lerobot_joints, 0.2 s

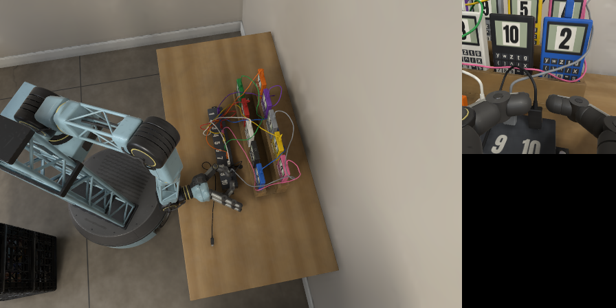R joints 89 66 -9 122 -45 -99 90, 181 -663 78, 67 -75 -2, -75 -67 2, 16, tips 0 -21 158, 30 125 157, 0 18 160, -30 125 157. Torso joints 515. Base. Camera -185 -818 1420, 32 14 -94, 39 -92 0
{"j1.pos": 88.7, "j2.pos": 65.6, "j3.pos": -9.3, "j4.pos": 121.6, "j5.pos": -44.8, "j6.pos": -99.5, "j7.pos": 90.2, "grip.pos": 11, "thumb_x.pos": 0.0, "thumb_y.pos": -21.0, "thumb_z.pos": 157.7, "index_x.pos": 30.3, "index_y.pos": 124.8, "index_z.pos": 156.9, "middle_x.pos": 0.0, "middle_y.pos": 18.3, "middle_z.pos": 160.0, "ring_x.pos": -30.3, "ring_y.pos": 125.1, "ring_z.pos": 156.7, "t1.pos": 514.6, "forward.pos": 0.0, "left.pos": 0.0, "turn_left.pos": 0.0}

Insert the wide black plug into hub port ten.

{"j1.pos": 88.7, "j2.pos": 65.6, "j3.pos": -9.3, "j4.pos": 121.6, "j5.pos": -44.8, "j6.pos": -99.5, "j7.pos": 90.2, "grip.pos": 7, "thumb_x.pos": 0.0, "thumb_y.pos": -17.5, "thumb_z.pos": 157.7, "index_x.pos": 30.3, "index_y.pos": 124.8, "index_z.pos": 157.0, "middle_x.pos": 0.0, "middle_y.pos": 14.8, "middle_z.pos": 160.1, "ring_x.pos": -30.3, "ring_y.pos": 124.7, "ring_z.pos": 157.1, "t1.pos": 514.6, "forward.pos": 0.3, "left.pos": 0.0, "turn_left.pos": 0.0}
